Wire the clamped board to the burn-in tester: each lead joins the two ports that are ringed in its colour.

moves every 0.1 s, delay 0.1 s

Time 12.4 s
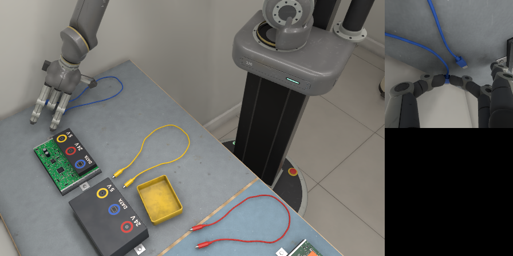C550 R385704447449585490503490401007t500480658i530601674m500511660r470599674e477564464

Rt500510494i500499500r500495502
hold
R501499500500501500500i500498501r500499500
R501496500501502501500i500497501
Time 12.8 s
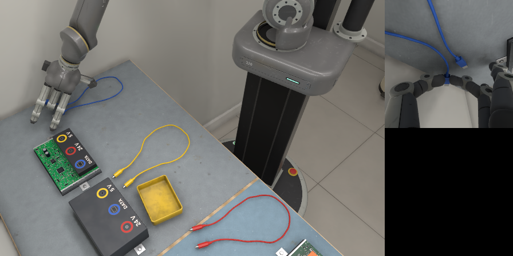C550 R385704447449585490502490401007t500480658i530599675m500511660r470593677e477564463

R501491499502504501500
R502485497503510502500
R504479494505516505500t500512493i500498501m500483489e507480451
R507476493506519507500t500514492m500480487
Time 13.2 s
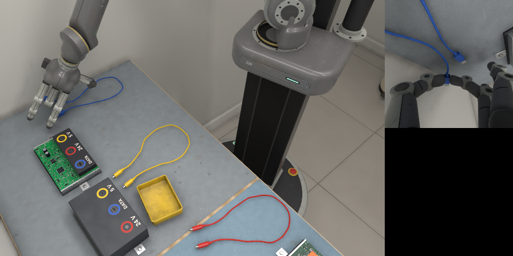C550 R385699446445584498492493401007t500480658i530596676m500511660r470594676e478560456

R508474493506521508500t500516490m500477484e513483443
R509473491505523511500t500519488m500472480e515486444
R513471489505525514500t500521486m500469477e516490445
R516470486504527518500t500522485m500468475
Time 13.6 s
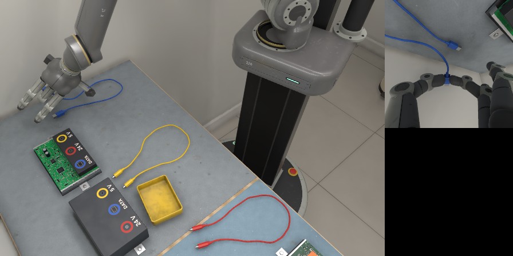C550 R390685443436572526457495410007t500480658i530595677m500511660r470594676e486551429

R518470485501526521500t500524484m500466474
R519472484497524522500
R520474483492521523500
R521476482488517523500
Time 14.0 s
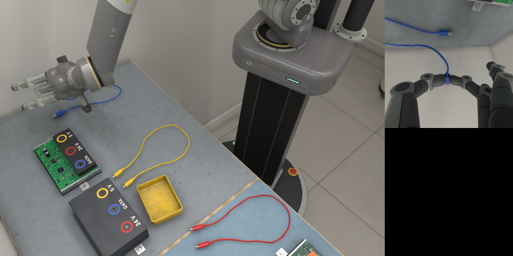C550 R397674437430555545435476428007t500481659i530595677m500510661r470594676e491550417

R522478481482513522500
R523480480477510519500e519482499
R524482479474506515500e520477508
R525486478472504512500e520476513
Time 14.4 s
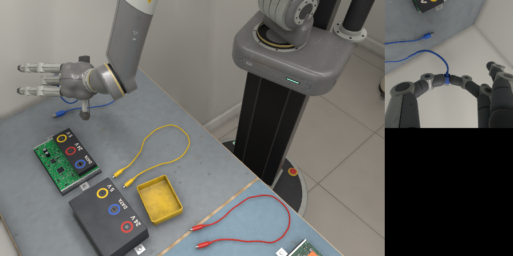C550 R406664429423547543436438454007t500481659i530595677m500510661r470594676e499544411

R525490476470502509500
R525494476469502507500
R525498475468501504500
R523503475467501502500
